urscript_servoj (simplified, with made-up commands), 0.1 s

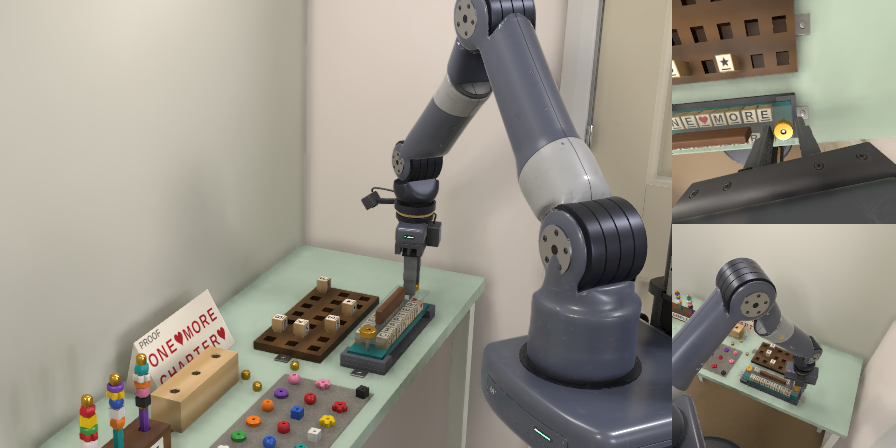R joints 89 51 87 0 42 128, 66 -466 64, 0 0 -100, -60 -80 0, 33. Torso joints 532. Base. Camera 940 1095 836, -40 -85 -35, -91 42 2
servoj([1.5578, 0.8927, 1.5226, 0.0039, 0.7269, 2.2287])
rq_move(179)
set_torso([0.532])
set_base([0.000, 0.000, 0.0000])

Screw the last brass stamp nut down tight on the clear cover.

servoj([1.5578, 0.8933, 1.5226, 0.0038, 0.7268, 2.2317])
rq_move(171)
set_base([0.000, 0.000, 0.0004])
